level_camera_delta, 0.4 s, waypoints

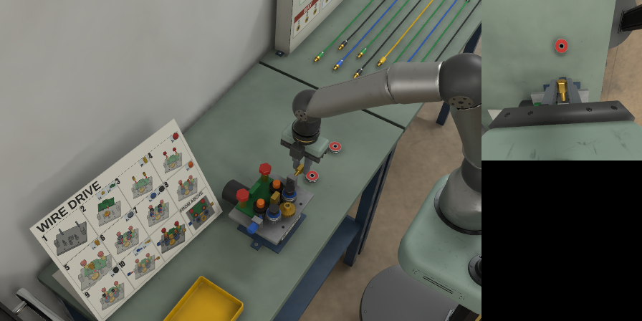R 147 1133 897, 0 100 0, 82 0 -58, 20. Base. Camera 1249, -1 78 63, 100 1 0

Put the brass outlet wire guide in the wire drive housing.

R493500492500500500480 B500500500
